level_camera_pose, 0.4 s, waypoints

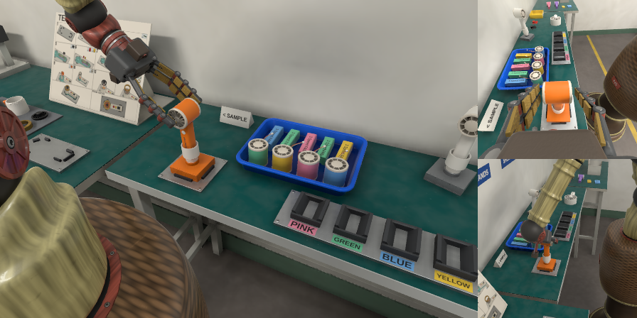R -144 344 621, 67 66 -35, -46 0 -89, 78. Camera 515, -3 62 79, 100 4 0
R464586405567566465454500411078

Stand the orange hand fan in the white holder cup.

R464583406565568466454500411078
